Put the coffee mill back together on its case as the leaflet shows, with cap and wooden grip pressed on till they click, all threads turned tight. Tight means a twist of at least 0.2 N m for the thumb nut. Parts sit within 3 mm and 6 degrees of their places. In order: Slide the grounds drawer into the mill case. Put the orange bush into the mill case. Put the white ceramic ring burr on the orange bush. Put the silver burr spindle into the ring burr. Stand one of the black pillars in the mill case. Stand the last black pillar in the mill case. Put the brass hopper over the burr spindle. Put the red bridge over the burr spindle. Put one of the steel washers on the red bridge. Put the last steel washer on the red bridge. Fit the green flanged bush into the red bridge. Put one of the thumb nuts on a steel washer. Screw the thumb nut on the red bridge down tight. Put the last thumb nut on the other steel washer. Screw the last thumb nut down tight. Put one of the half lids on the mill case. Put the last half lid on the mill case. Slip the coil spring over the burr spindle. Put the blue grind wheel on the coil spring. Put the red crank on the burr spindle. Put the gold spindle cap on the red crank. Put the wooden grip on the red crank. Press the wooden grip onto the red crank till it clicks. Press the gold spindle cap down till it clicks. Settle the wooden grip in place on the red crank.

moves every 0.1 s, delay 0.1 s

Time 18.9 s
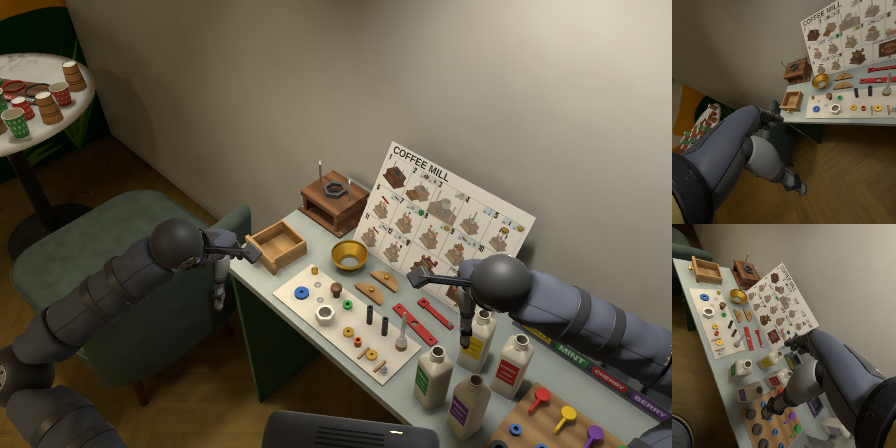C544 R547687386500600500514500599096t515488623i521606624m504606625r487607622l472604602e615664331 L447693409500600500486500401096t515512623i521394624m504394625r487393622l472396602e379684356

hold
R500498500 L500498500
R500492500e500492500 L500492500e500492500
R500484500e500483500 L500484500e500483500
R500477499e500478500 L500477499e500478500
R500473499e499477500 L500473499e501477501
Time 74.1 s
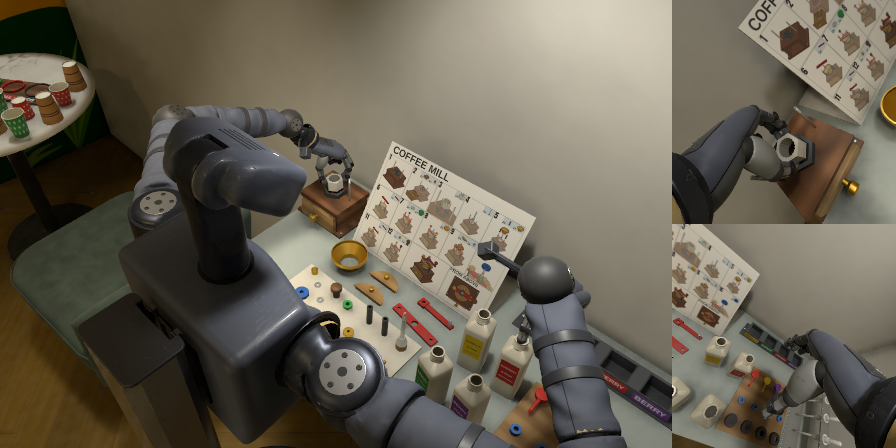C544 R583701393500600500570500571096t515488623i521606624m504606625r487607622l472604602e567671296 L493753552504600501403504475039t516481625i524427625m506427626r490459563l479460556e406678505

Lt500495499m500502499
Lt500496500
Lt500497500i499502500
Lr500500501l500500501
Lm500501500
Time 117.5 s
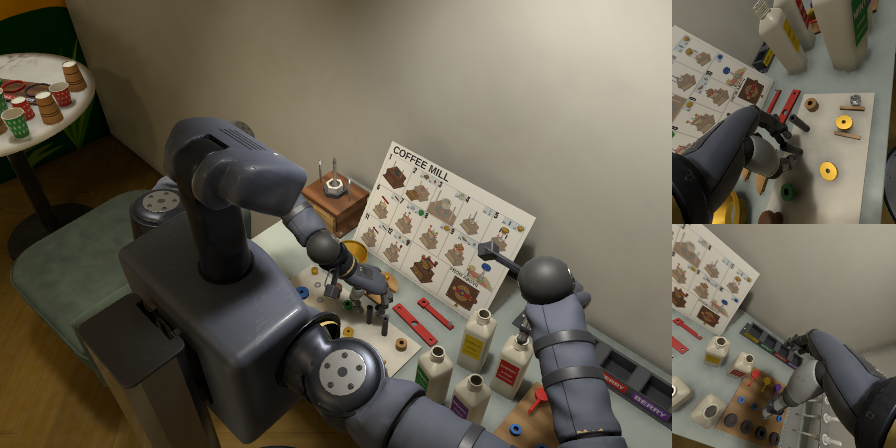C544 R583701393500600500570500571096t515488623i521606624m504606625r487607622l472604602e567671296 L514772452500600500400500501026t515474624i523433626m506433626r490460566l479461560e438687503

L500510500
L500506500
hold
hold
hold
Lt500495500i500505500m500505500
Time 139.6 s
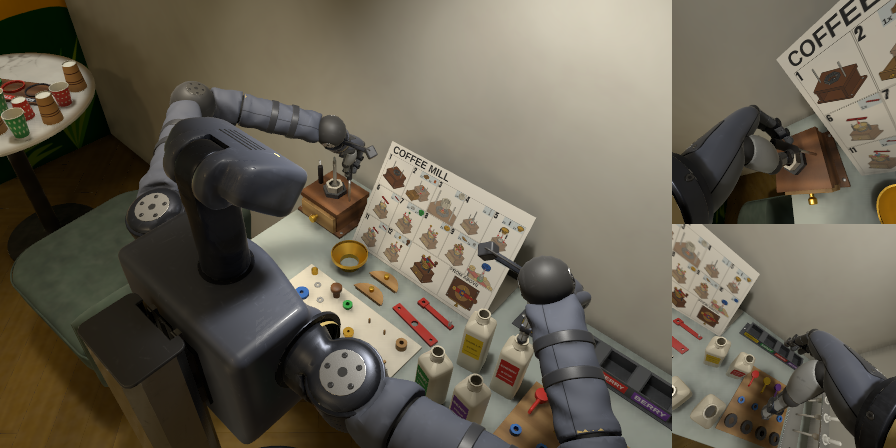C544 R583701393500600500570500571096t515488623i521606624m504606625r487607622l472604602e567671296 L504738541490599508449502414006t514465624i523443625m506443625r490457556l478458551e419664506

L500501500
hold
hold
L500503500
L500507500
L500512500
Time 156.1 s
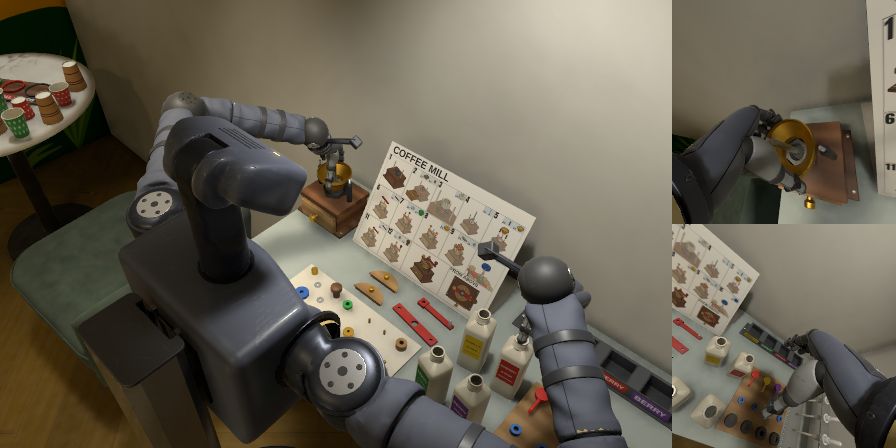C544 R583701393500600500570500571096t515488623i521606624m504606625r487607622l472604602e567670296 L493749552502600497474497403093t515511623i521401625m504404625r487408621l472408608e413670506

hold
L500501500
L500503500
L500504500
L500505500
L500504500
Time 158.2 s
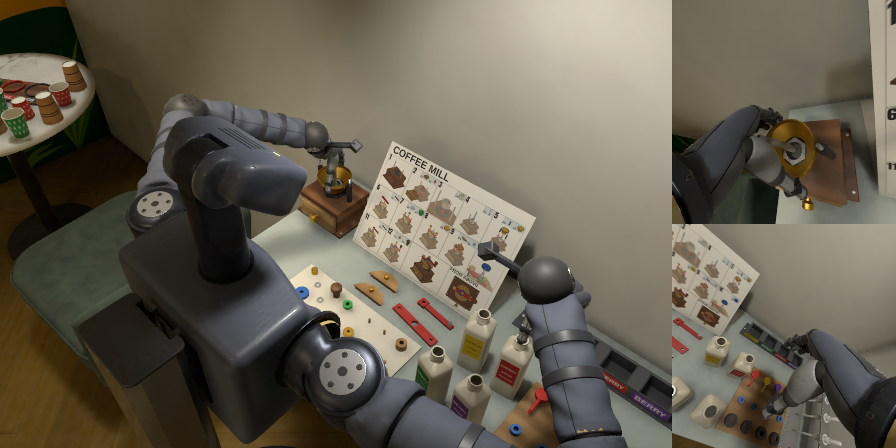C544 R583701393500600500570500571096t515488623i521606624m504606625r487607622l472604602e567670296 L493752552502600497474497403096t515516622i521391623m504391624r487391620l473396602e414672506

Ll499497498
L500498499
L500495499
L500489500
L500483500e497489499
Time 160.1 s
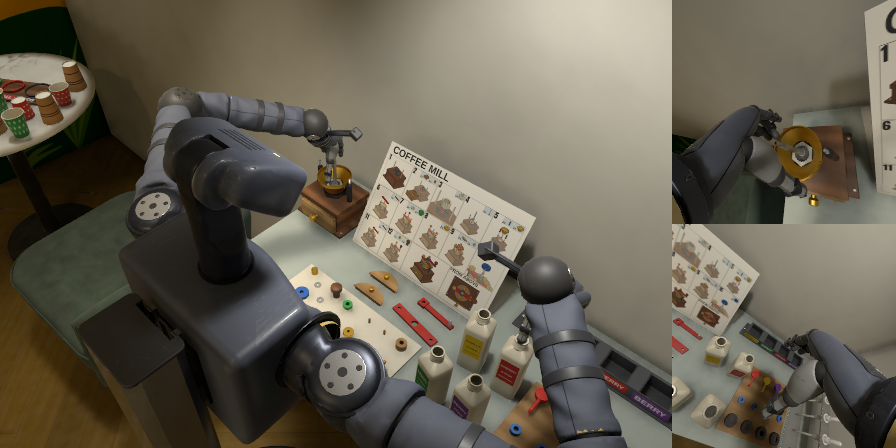C544 R583701393500600500570500571096t515488623i521606624m504606625r487607622l472604602e567671296 L493743552502600497474497403084t515514622i517393623m504436611r487432616l474418608e412667506

Lr501506473l502514464
Lm500502493l500500482
Lr500499497
Lr500500498l501500497
hold
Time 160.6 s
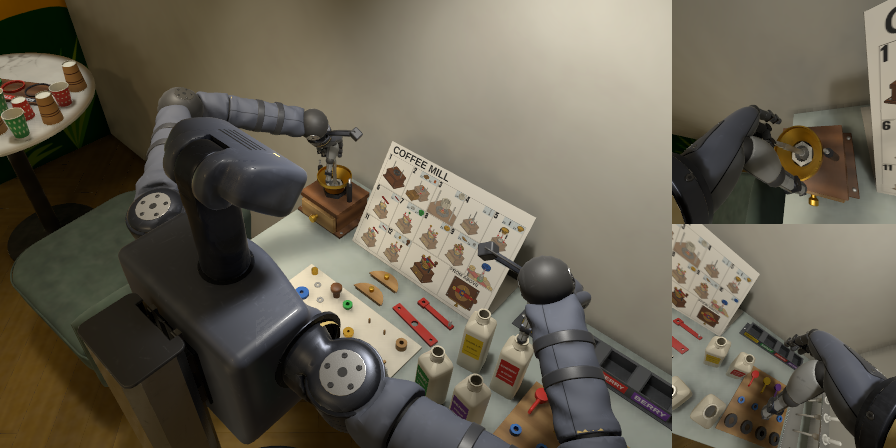C544 R583701393500600500570500571096t515488623i521606624m504606625r487607622l472604602e567671296 L493743552502600497474497403072t515512623i516395624m506456574r490460568l478461561e412667506

hold
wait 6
L501493497t500488502i499512502
L503487492500501500500t500484500i499518497
L509487482500504500500t500483497i500516496
L514491471500506499500t500488491i500513487
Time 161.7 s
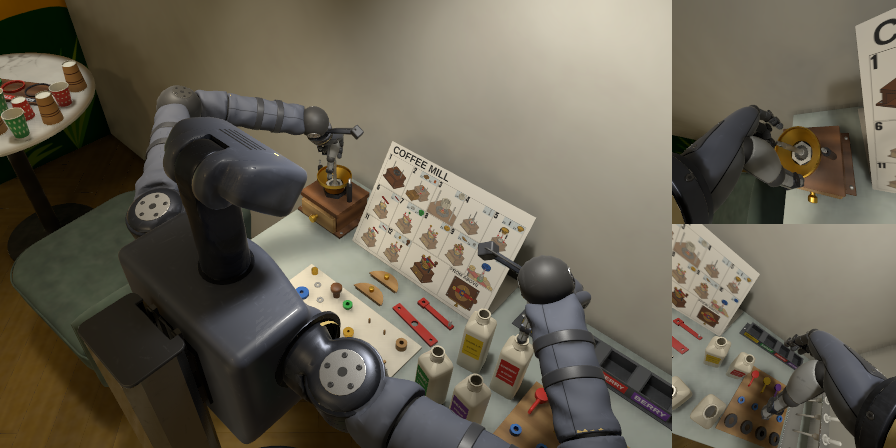C544 R583701393500600500570500571096t515488623i521606624m504606625r487607622l472604602e567671296 L494739550502600497473497404051t515499624i515410623m506457574r490460566l479461560e411667506

L519498460499508499500t501488484i501512486
L521504454499509499500t501490487i501511489e507496500
L522509451499510499500t501488491i501508495
L522510451499510499500t499495499i500502500r500500499l500500499
L522512452499509499500t500500499i500502500r500499500
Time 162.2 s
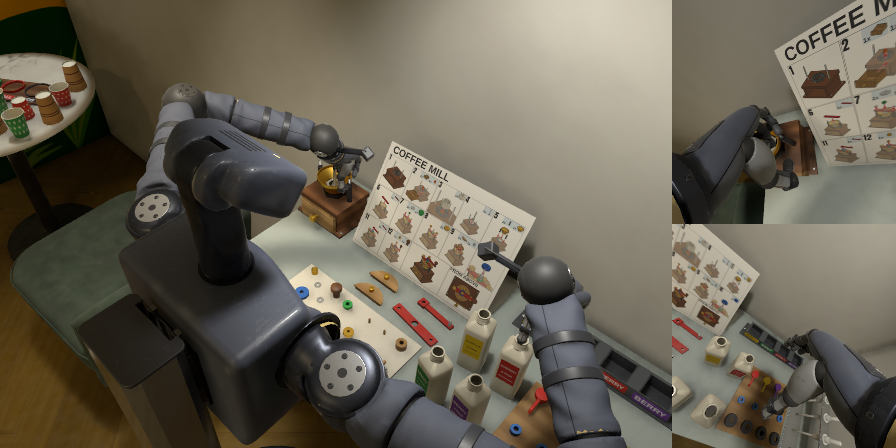C544 R583701393500600500570500571096t515488623i521606624m504606625r487607622l472604602e567671296 L505740527503600495458497409024t516481607i516427608m506457574r490460566l479461560e414665506

L522514453499509498500t500500499i500503499e520506501
L522515453498510498500t501491496i502511495m500500498r500500498l500500498e523505500
L522516452498510499500t500497499i500501499m501500500r500501500l500500501e527505499
L521517452499509499500t500497499i500502499r500500499l501500500
L522516453499509499500t500502501i499495502r500500501l501500501
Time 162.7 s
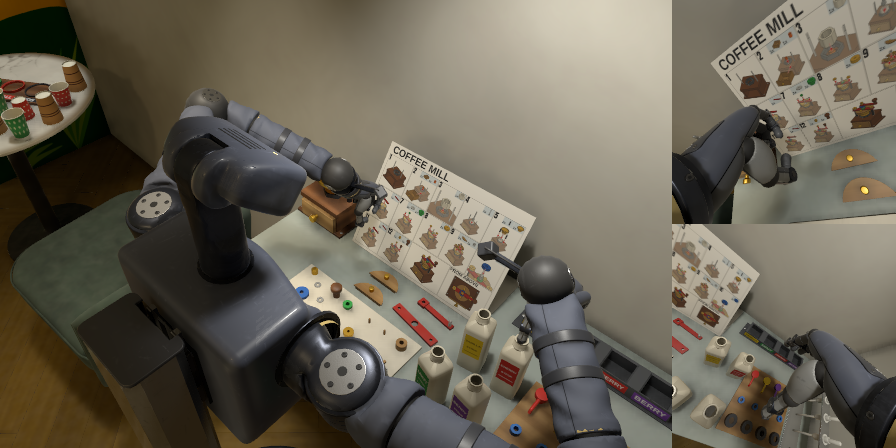C544 R583701393500600500570500571096t515488623i521606624m504606625r487607622l472604602e567670296 L517748502505600493443497418017t516476605i517432606m506457573r490460565l478461559e426668506

L522517454499510499500m500500501
L521517454499510498500e531513493
L520518454498509498500e533512491
L521519454498509499500
L522520455499509499500
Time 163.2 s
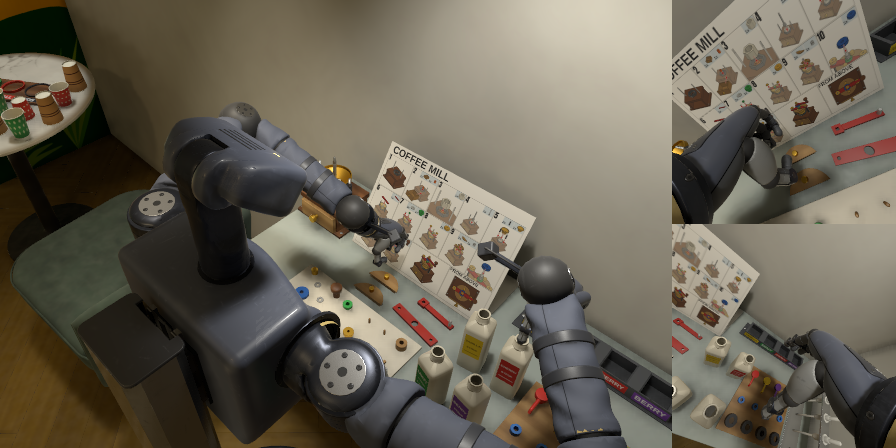C544 R583701393500600500570500571096t515488623i521606624m504606625r487607622l472604602e567671296 L529758477505599490429497429020t516477606i517429607m507457574r490460566l479461559e443675503

L521521456499509499500
L518522460499508499500e530517484
L516522465499507499500
L512522474499505499500
L507522483499503499500
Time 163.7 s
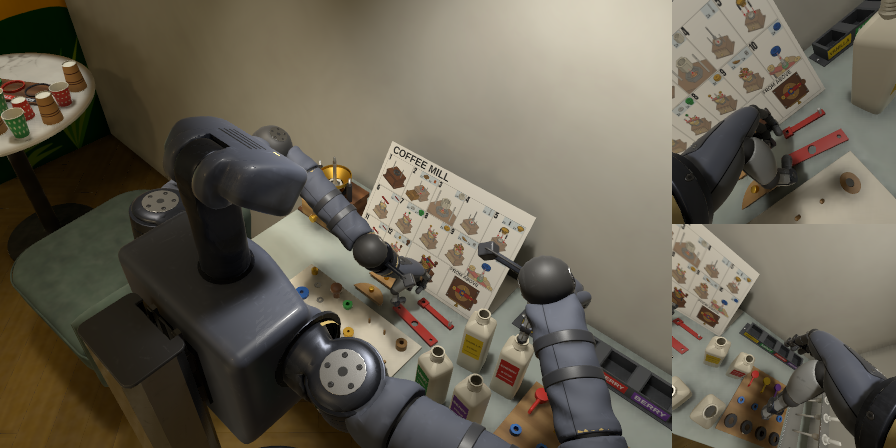C544 R583701393500600500570500571096t515488623i521606624m504606625r487607622l472604602e567670296 L539769455505599487419496441020t516477606i517429607m507457574r490460566l479461559e460685495

L503518493
L500514498
L500507501500500500500
L500502500
hold
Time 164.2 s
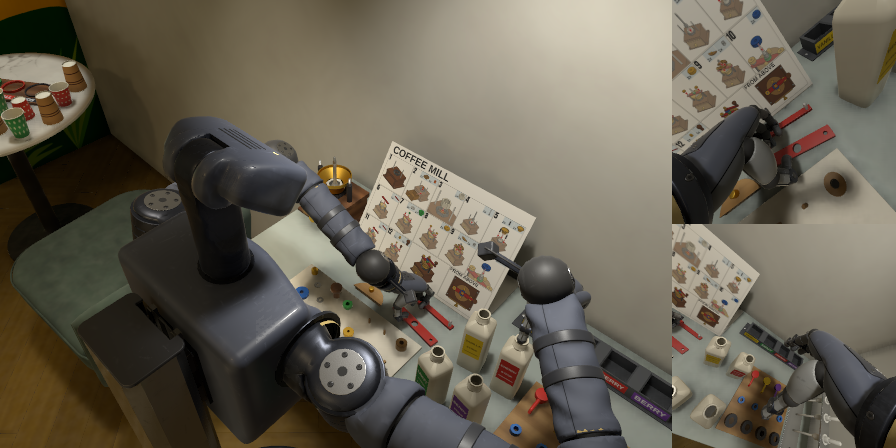C544 R583701393500600500570500571096t515488623i521606624m504606625r487607622l472604602e567670296 L540777452505599487418496442020t516477606i517429607m507457574r490460566l479461559e462692492

hold
hold
L499504500
L499508500
L500515500e503507496
L500520499
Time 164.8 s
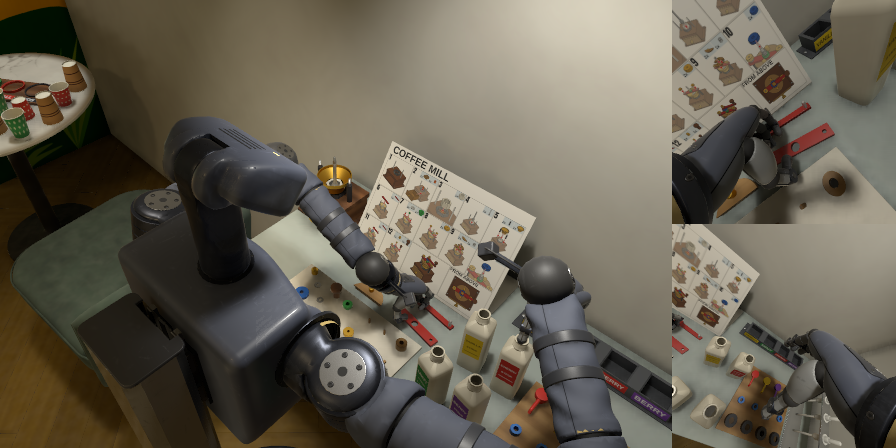C544 R583701393500600500570500571096t515488623i521606624m504606625r487607622l472604602e567670296 L540779452505599487418496442020t516477606i517429607m507457574r490460566l479461559e462694492

L500520499
L500516500
L500510500
L499505500
L499504500
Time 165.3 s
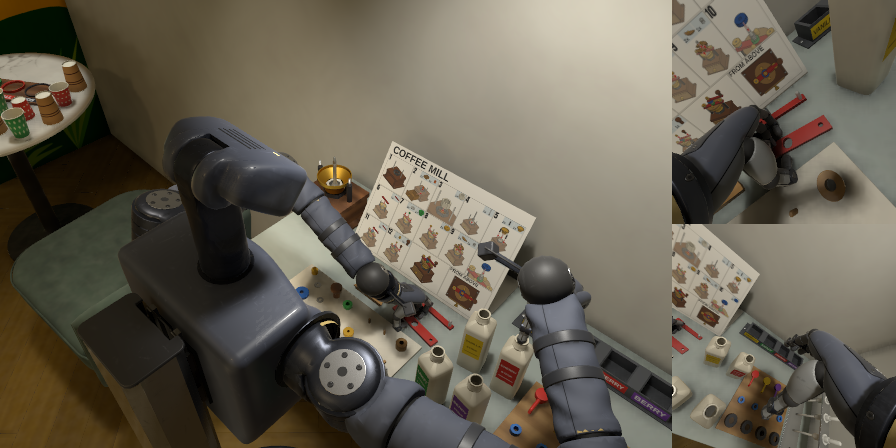C544 R583701393500600500570500571096t515488623i521606624m504606625r487607622l472604602e567670296 L541786452505599487418496442020t516477606i517429607m507457574r490460566l479461559e463699490

hold
hold
Lt501501501
L499503500
L499502500
hold
hold
L499502499
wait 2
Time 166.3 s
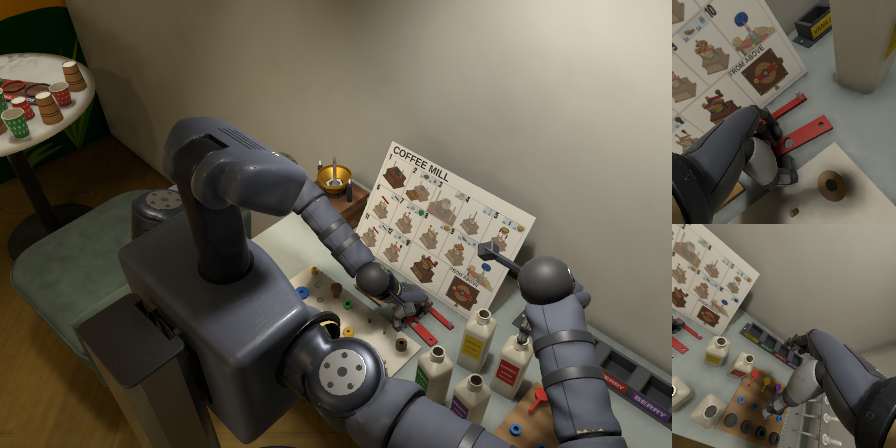C544 R583701393500600500570500571096t515488623i521606624m504606625r487607622l472604602e567670296 L540786452505599486418496442020t517478606i517429607m507457574r490460566l479461559e463699490

Lt500495500i500505500
hold
Li501505500
L500502500t501496500i501505500
Li501505500
Lt501496500i501505500
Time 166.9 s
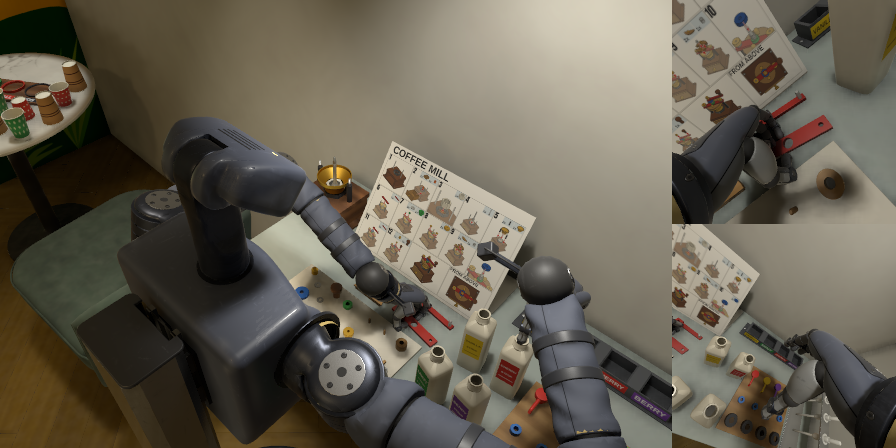C544 R583701393500600500570500571096t515488623i521606624m504606625r487607622l472604602e567670296 L540786452505599486418496442014t517475607i518436608m507457574r490460566l479461559e463699490

Lt500496499i500505500
Lt500499499i500501500
Lt501494497i501505497m500500498r500500499l500500499
Lt501489495i502510494m500500497r500500497l500500497
Lt502485494i503514492m500500497
Lt501486494m500500497r500500497
Lt501485493i502517491m500500497r500500497l501499498
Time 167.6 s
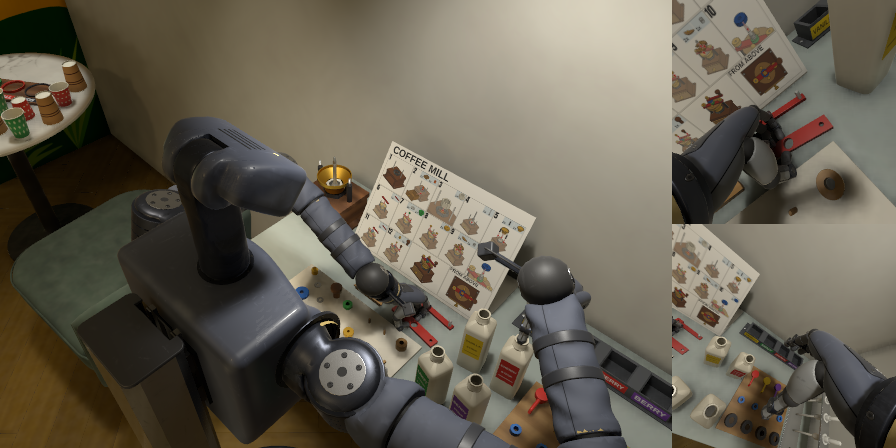C544 R583701393500600500570500571096t515488623i521606624m504606625r487607622l472604602e567670296 L540787452505599487418496442010t518472607i519437608m507457572r490460563l479461557e463699490

Lm500500497l501499498
Lm500500497r500500497l501499498
Li499517490m500500497r500499497l500500498
hold
L500500501m500500497r500499498l500500498
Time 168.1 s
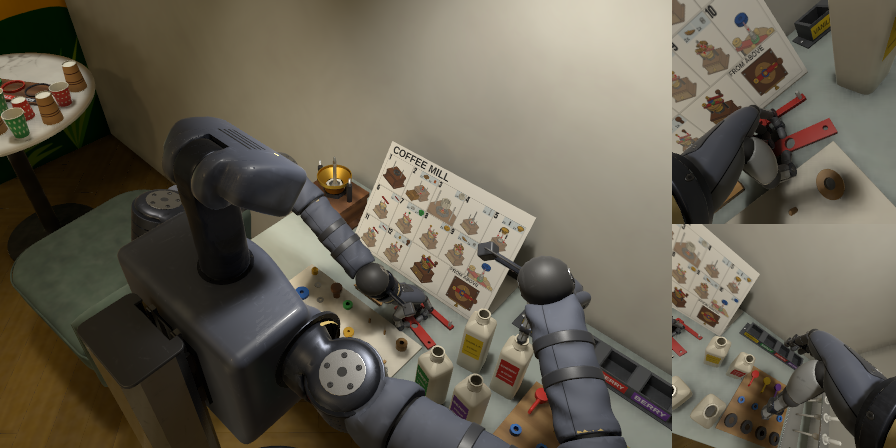C544 R583701393500600500570500571096t515488623i521606624m504606625r487607622l472604602e567670296 L540786452505599487418497442009t518471607i521437609m507456567r490460559l479460554e463699490

L499498501
L499493502
L498487503m500499498r500499498l500499499e499488505
L495481510500499500500
L491475518
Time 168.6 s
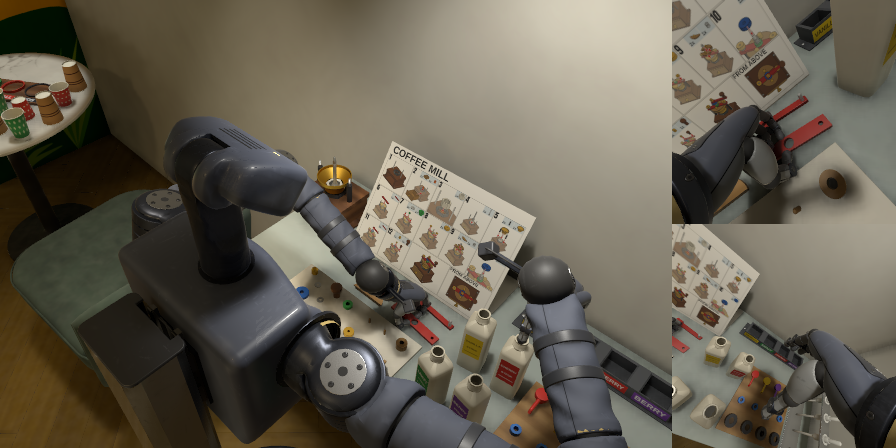C544 R584701393500600500570500571096t515488623i521606624m504606625r487607622l472604602e567670296 L540784453505599487418496442010t518471607i518437609m507456564r490459557l479460552e463697491

L487471528500498500500r499498499l500499499
L483470536e472473520
L481470540499498500500e467471520
L480471541499498500500e464471518
L480472542500498500500e463473515
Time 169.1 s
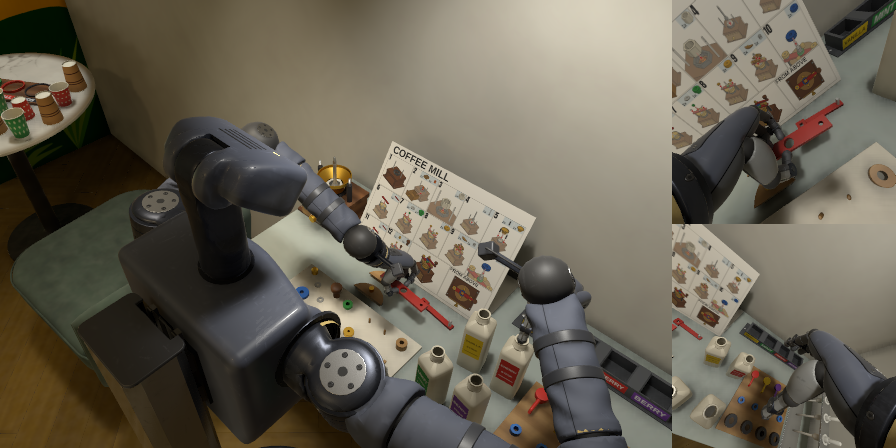C544 R583701393500600500570500571096t515488623i521606624m504606625r487607622l472604602e567670296 L533769468506599487420496440010t518471607i518437609m507455563r490457556l478458551e450684500

L480472542500498500500e463474512
Re500500500 L480473542e463476509
L480474543499498500500e464478506
L479475543e464479504
L479475544500498500500e467479501
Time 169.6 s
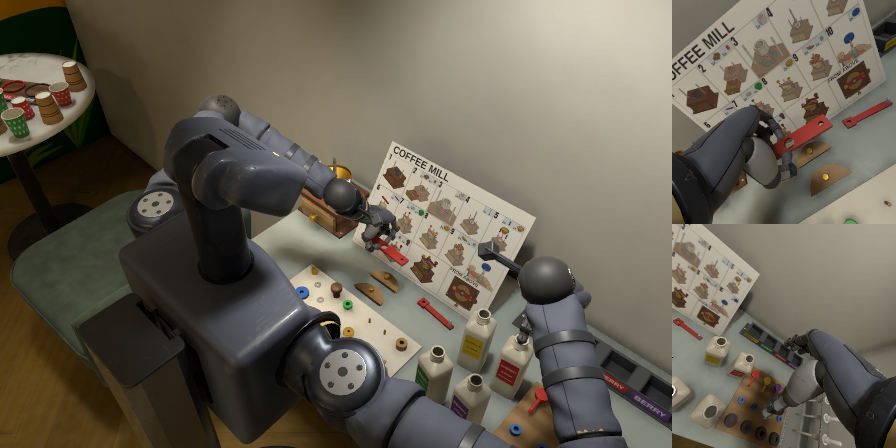C544 R583701393500600500570500571096t515488623i521606624m504606625r487607622l472604602e567671296 L522755491507599486422496437010t518471607i518437609m507455563r490457556l478458551e430671506

L479475544500498500500
L480475544500498500500
L480475544500498500500
L479477544500498500500e471500498
L479478544500498500500e475503498
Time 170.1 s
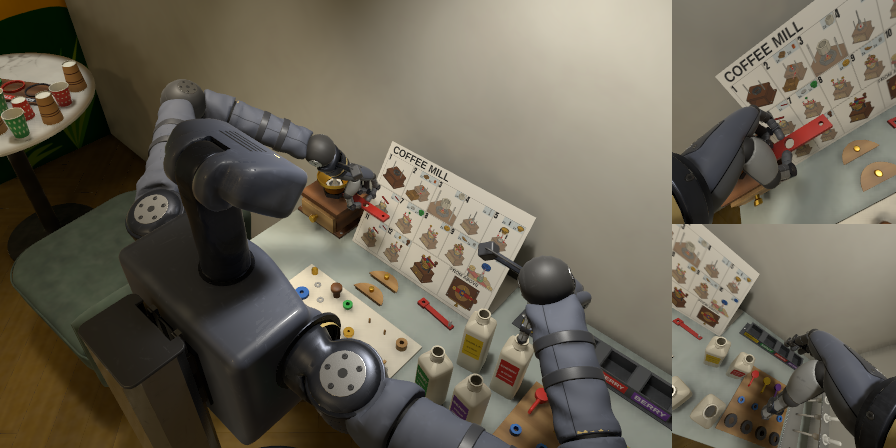C544 R584701393500600500570500571096t515488623i521606624m504606625r487607622l472604602e567671296 L510741514508599486425496434010t518471607i518437609m507455563r490457556l478458551e413662505

L478479545500498500500t499486493e479499497
L479480546500498500500e484498497
L479481545500498500500e487498497
L480485542500498500500
L482491539501498500500
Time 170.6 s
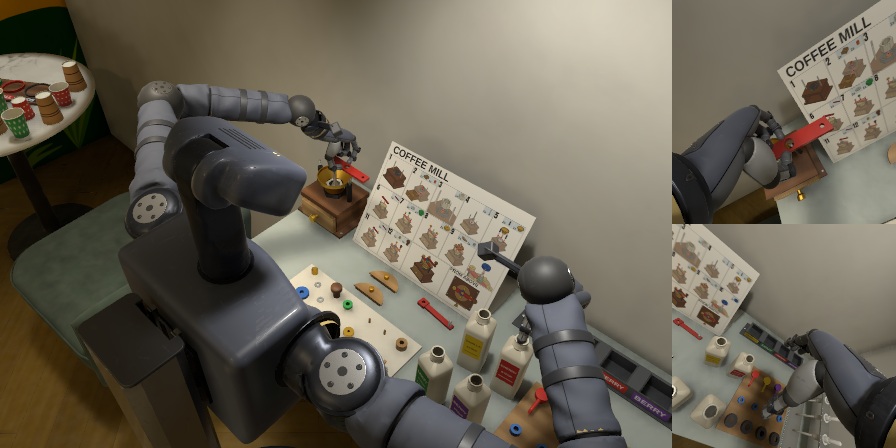C544 R583701393500600500570500571096t515488623i521606624m504606625r487607622l472604602e567671296 L499730538508599485427496432010t517471608i518437609m507455563r490457556l478458551e402662504

L485499532501498500500
L489508522500499500500
L494513513
L498514505
L500510501
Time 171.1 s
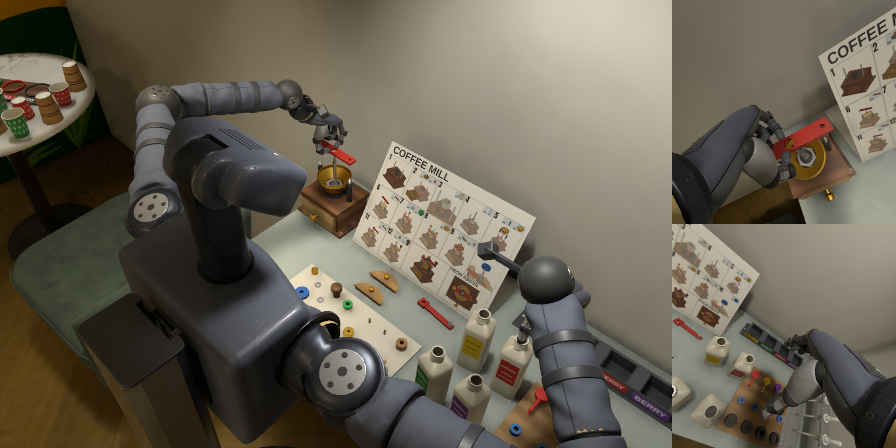C544 R583701393500600500570500571096t515488623i521606624m504606625r487607622l472604602e567671296 L492731553509599485429496430010t517471608i518437609m507455563r490457556l478458551e402666504

hold
hold
hold
hold
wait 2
L500499500499500499500
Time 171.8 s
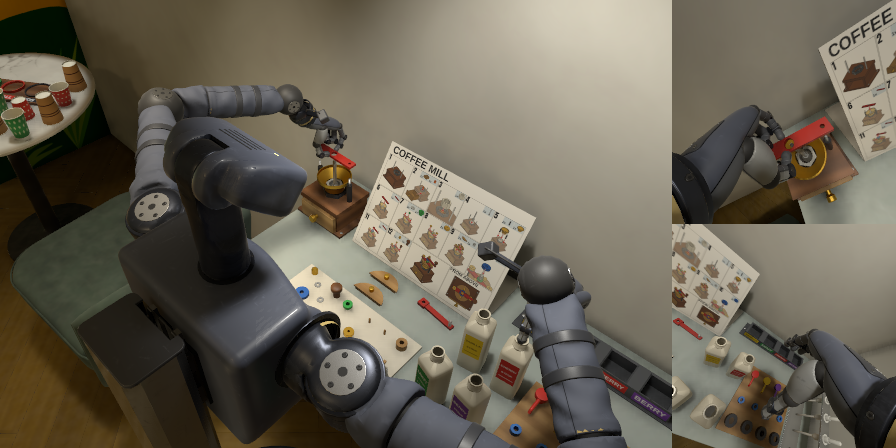C544 R583701393500600500570500571096t515488623i521606624m504606625r487607622l472604602e567671296 L492734553509599486429496430010t517471608i518437609m507455563r490457556l478458551e402667504

L500500501i504518488
L500502501498501499500
L501504501497502499500
L501509501
L500514501499500500500
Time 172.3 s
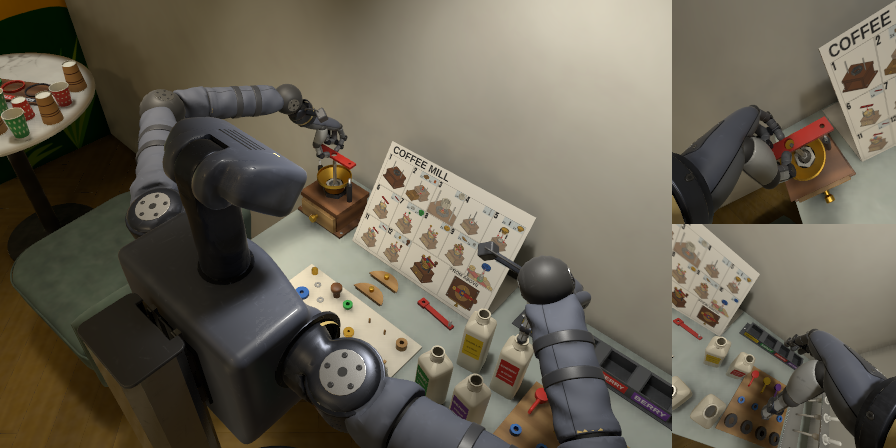C544 R583701393500600500570500571096t515488623i521606624m504606625r487607622l472604602e567671296 L492735553510598482428495431010t517472608i518438608m507455563r490457556l478458551e403668504

L500517500
L500517500e504505501
L500514500e504503501
L499509500e501502500
Le500501500
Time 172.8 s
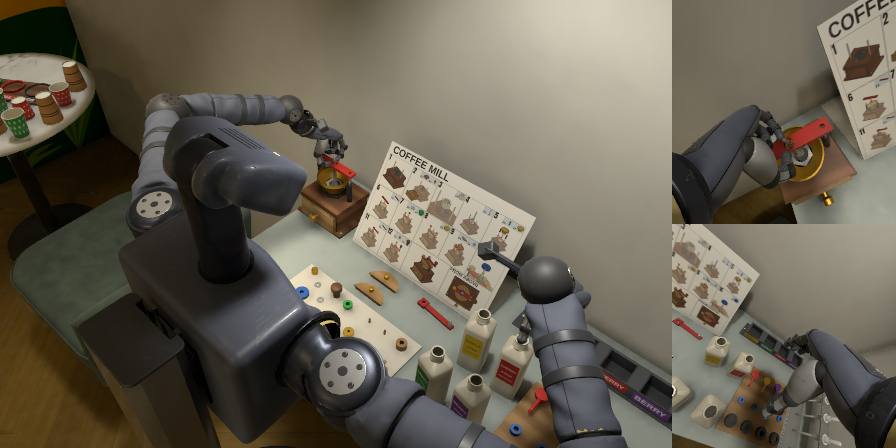C544 R583701393500600500570500571096t515488623i521606624m504606625r487607622l472604602e567670296 L492743554510598482428495431010t517472608i518438608m507455563r490457556l478458551e405671505

hold
hold
hold
hold
L500500500499501500500
L500500500498501500500
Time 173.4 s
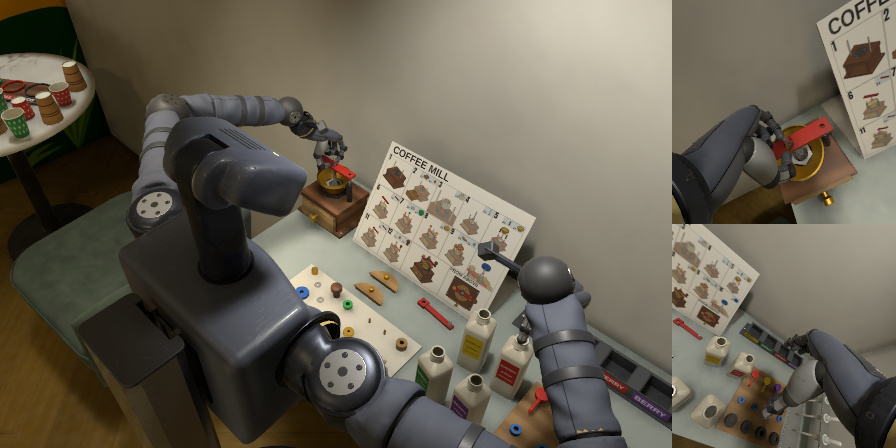C544 R583701393500600500570500571096t515488623i521606624m504606625r487607622l472604602e567671296 L492744554510598482428495431010t517472608i518438608m507455563r490457556l478458551e405671505

L500501499497501500500
L501501499497501501500
L500501500
L500502500498500500500
L499504500
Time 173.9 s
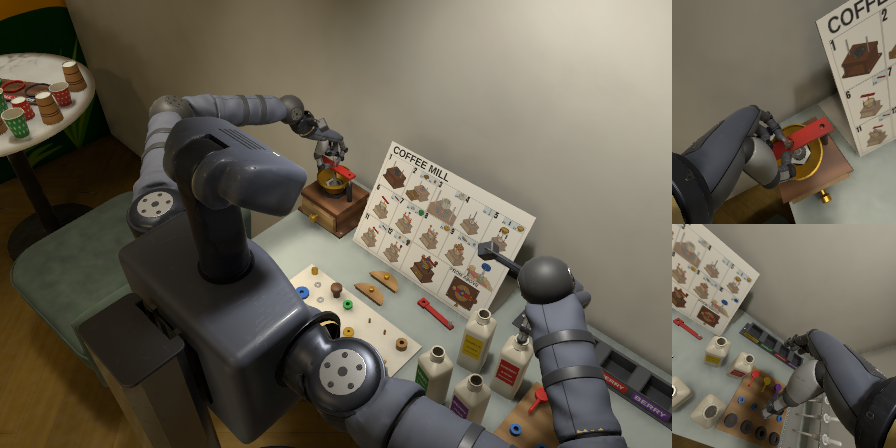C544 R583701393500600500570500571096t515488623i521606624m504606625r487607622l472604602e567671296 L492745553509597477427491433010t517472608i518438608m507455563r490457556l478458551e406672505

L500505500
L500504500
L500502500
hold
L500500500
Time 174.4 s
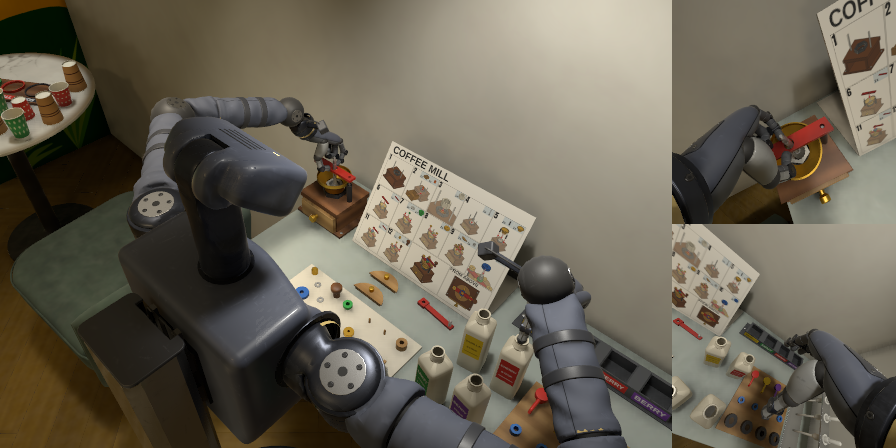C544 R583701393500600500570500571096t515488623i521606624m504606625r487607622l472604602e567671296 L492747553509597476427490433010t517472608i518438608m507455563r490457556l478458551e407673505

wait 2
L500502500
L500505500
L500509500
L500510499t499485492i504518489
L500508499
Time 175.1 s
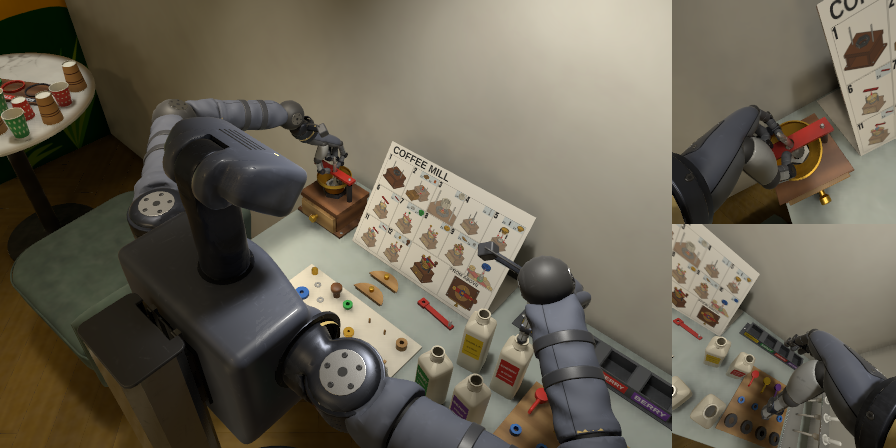C544 R583701393500600500570500571096t515488623i521606624m504606625r487607622l472604602e567671296 L492750553509597476427490433010t517472608i518438608m507455563r490457556l478458551e407675506

L500505500
L499506500500501501500
hold
hold
L500505500
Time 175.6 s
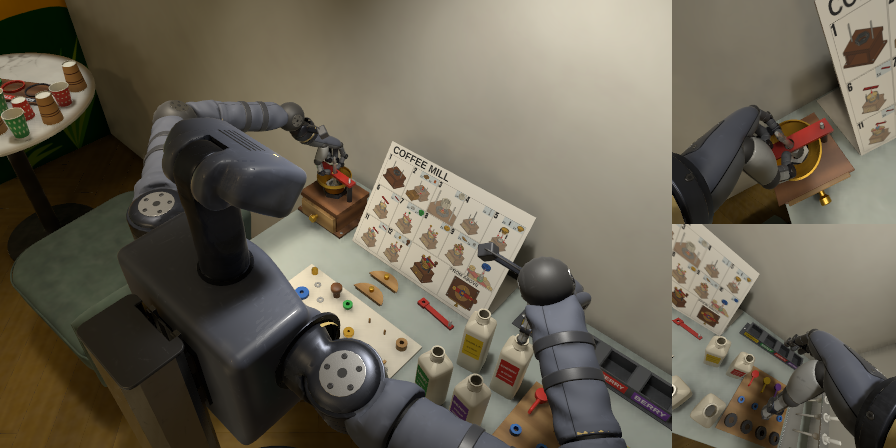C544 R583701393500600500570500571096t515488623i521606624m504606625r487607622l472604602e567671296 L492750553509597477426491433010t517472608i518438608m507455563r490457556l478458551e408675506

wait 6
L500506500t499492496i502509495
Lt499500500i500501500
Lt500502500i500499500
Lt500503500i500497500
L500504500t499504500i499496500
Lt499506501i499492500m500501503r500501502l500501501
Lt499505500i499494500m500501506r501504504l501503503
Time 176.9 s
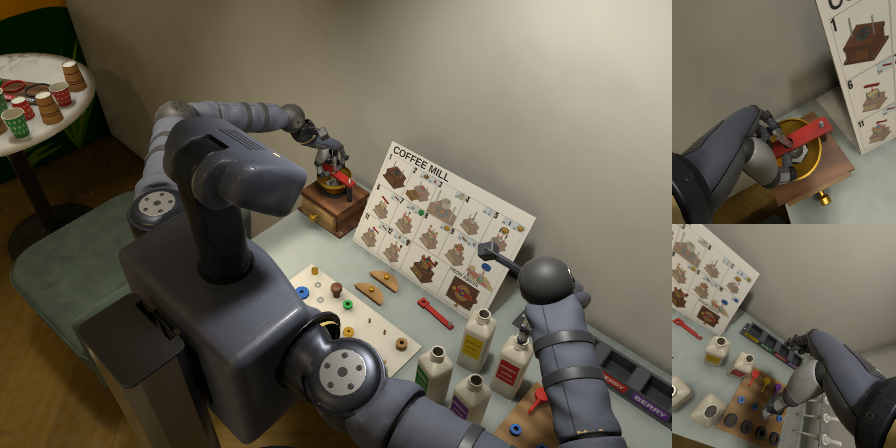C544 R583701393500600500570500571096t515488623i521606624m504606625r487607622l472604602e567671296 L492751553509597476426490433015t517475608i518435608m507455563r490457556l478458551e408676506

Lt500501499m500500507r500501505l500501504
Lt500498499m500500506r500501503l501501503
Lm500500505r500500506l501501506
Lt500498499m500500504
Lr500501504
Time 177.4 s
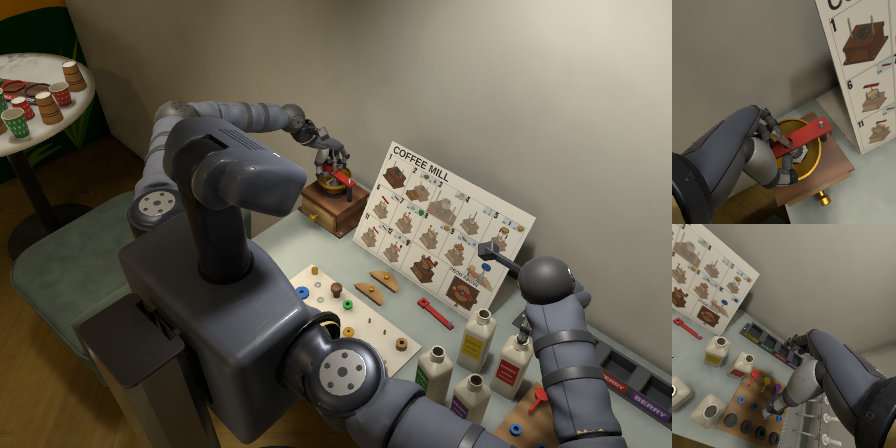C544 R583701393500600500570500571096t515488623i521606624m504606625r487607622l472604602e567671296 L492751553509597476426490433020t516478607i517429608m507456572r490459561l479461556e408676506

L500498500i500501500r500500502
L500494500
L500489500
L499483500
L500481500e497489499
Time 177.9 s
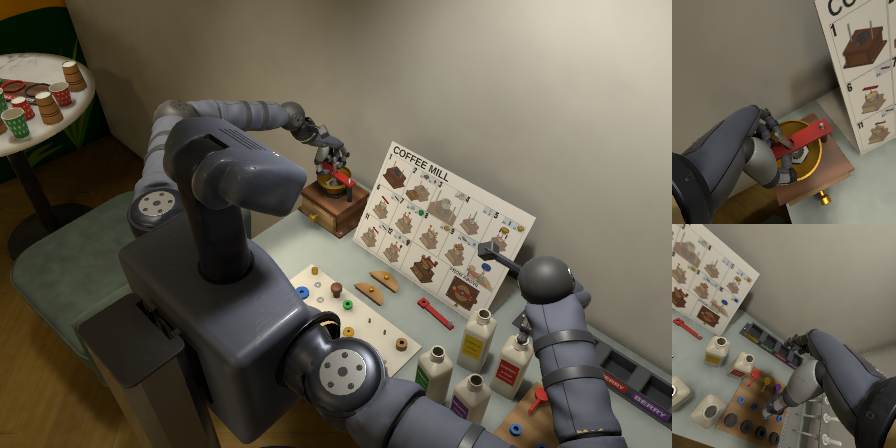C544 R583701393500600500570500571096t515488623i521606624m504606625r487607622l472604602e567671296 L492749553509597476426490433018t516476606i517430608m507456574r490460566l479461559e408675506

L500484500
L500490499
hold
hold
hold
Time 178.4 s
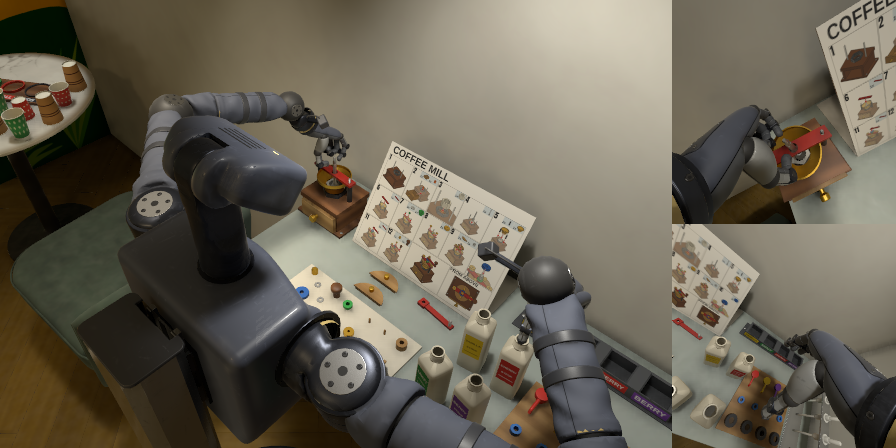C544 R583701393500600500570500571096t515488623i521606624m504606625r487607622l472604602e567670296 L492742553509597476426490433018t516476606i517430608m507456574r490460566l479461559e406671505

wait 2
Lt504499501i500496502m500500501
Lt525486503i499479508m499501515r500501505l500500501
Lt544467497i503452505m497472546r498491534l500500514
Lt545449483i504439490m497419544r493449554l492478540
Lt524441470i508454484m499398514r493405532l482436537
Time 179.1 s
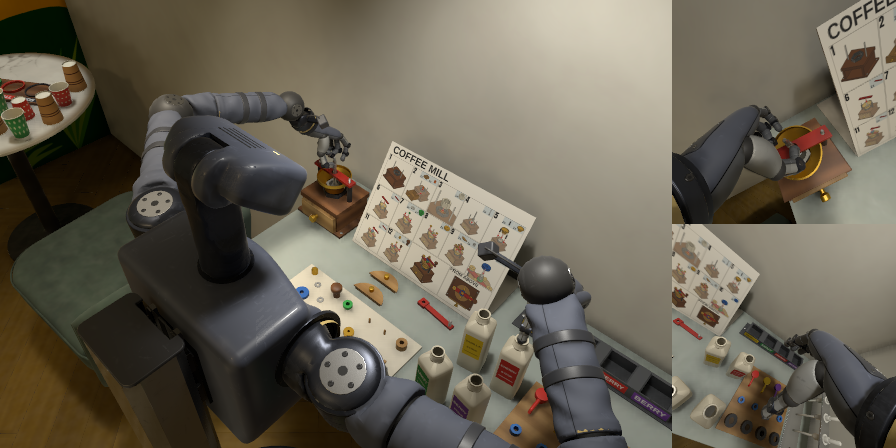C544 R583701393500600500570500571096t515488623i521606624m504606625r487607622l472604602e567670296 L492742553509597476426490433018t541464610i516407617m505455594r490461576l479462563e406671505

Lt496448469i508478488m501423486r495411501l479424514
Lt488468479i506490492m501467482l488439486
Lt490488492i502499500m500493494r500486490l496474484
Lt497506506i494521517m499521513r500506504l501492494
Lt494522513i491554529m499569515r502545516l502515510
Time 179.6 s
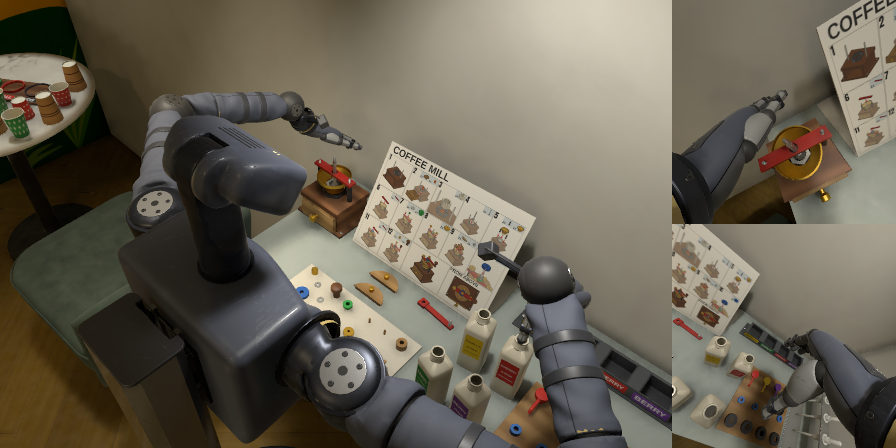C544 R583701393500600500570500571096t515488623i521606624m504606625r487607622l472604602e567670296 L492742553509597476426490433027t560397574i526359599m504352608r483362604l459381589e406671505

Lt484536513i492580522m501596482r505586496l511559512
Lt471545503i498570507m503576454r506584459l517578483
Lt471538494i501541498m502535454r505550451l514559460
Lt481523493i501516496m501507478
Lt489512497i500505499m500501493
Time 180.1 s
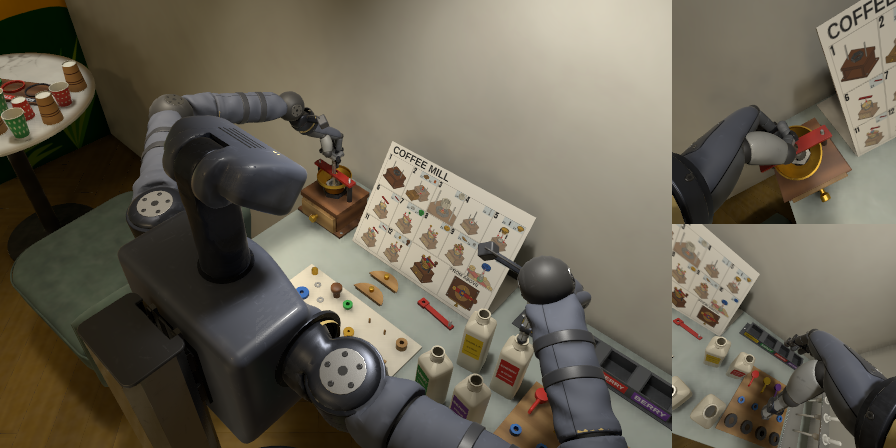C544 R583701393500600500570500571096t515488623i521606624m504606625r487607622l472604602e567670296 L492742553509597476426490433000t532444585i517446626m506455581r489459579l475459578e406671505

Lt494505498i500503499r500500494l501500495
L494501505502499499500t495504498i500502500r500499495
L491501506505498497500t495504497
L487500508509498495500t495503498
L485499509513497492500t496501498
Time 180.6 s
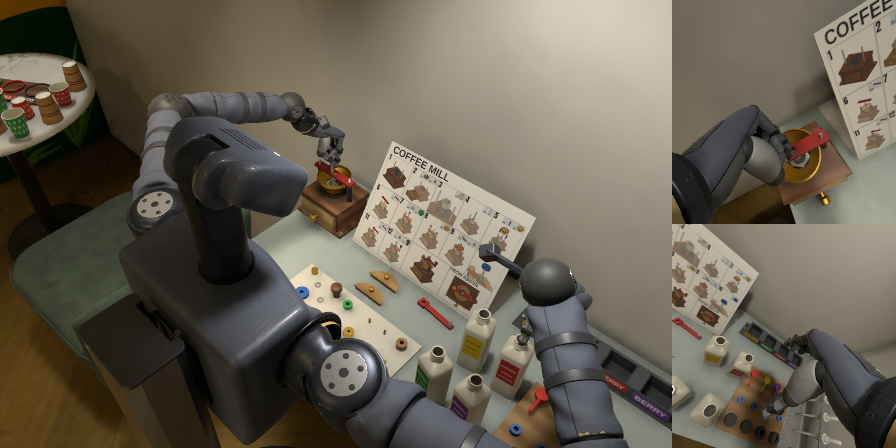C544 R584701392500600500570500571096t515488623i521606624m504606625r487607622l472604602e567670296 L493741553511598481427494432000t522457581i517450625m506456574r490460566l478461560e405671505

L486495508515497490500t499500498
L488491506516497490500t501499499
L490493503516498491500t503499500
R501500498 L493496502513499493500t502498500
L495502503509499495500t502499500
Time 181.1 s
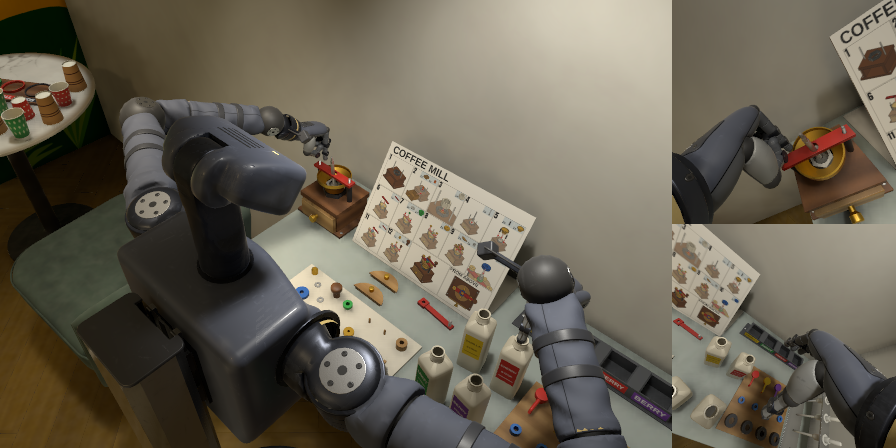C544 R583701393500600500570500571096t515488623i521606624m504606625r487607622l472604602e567670296 L486738558526596509432524431000t519457581i518454624m506456574r490460566l478461560e391671501

L497507503
L499508501
R500500500
R500500500 L499500500
hold
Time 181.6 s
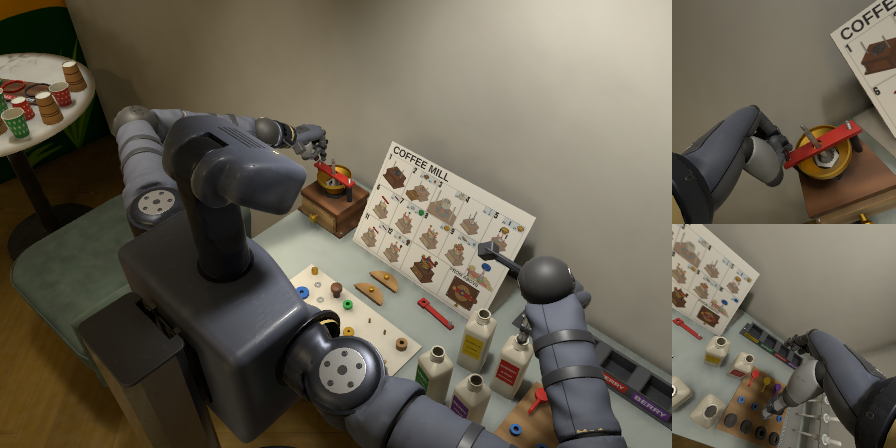C544 R583701393500600500570500571096t515488623i521606624m504606625r487607622l472604602e566670296 L485741559530594516434533433000t521456581i518454624m506456574r490460566l478461560e388675500

hold
L500500500
hold
hold
L500502500
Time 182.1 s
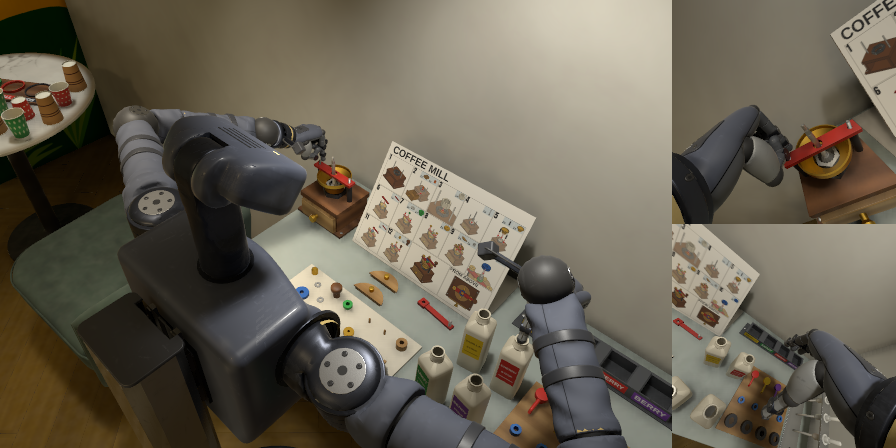C544 R583701393500600500570500571096t515488623i521606624m504606625r487607622l472604602e567670296 L484741559530594516434533433000t521456581i518454624m506456574r490460566l478461560e388675500

L500504500
L500507500
L500508500
L500508500
L500507500
